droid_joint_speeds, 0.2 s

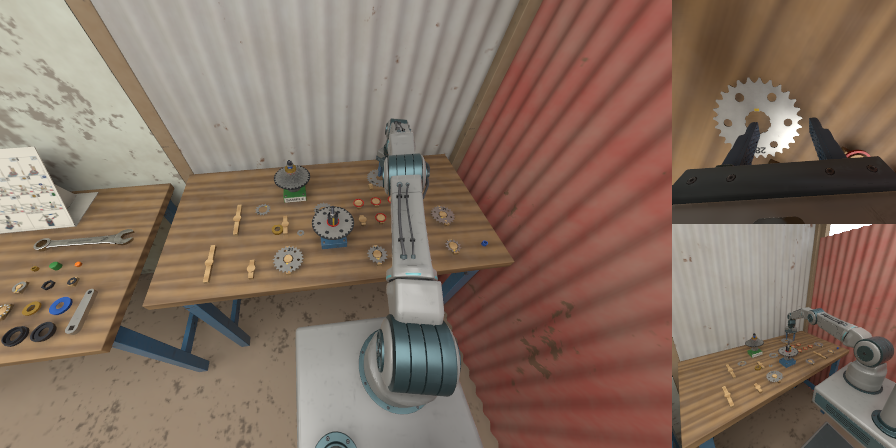R joints 11 76 -10 35 10 70 39, 759 -167 27, 0 0 -100, -83 -56 0, 61. Torso joints 565. Base. Head -7 52. Camera -2 141 729, 61 -7 -79, -12 -99 0

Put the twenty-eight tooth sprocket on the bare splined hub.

[-0.03, -0.03, -0.02, 0.14, 0.03, -0.13, 0.18, 0.45, 0.001, 0.000, 0.000, 0.00, 0.00, 0.00]
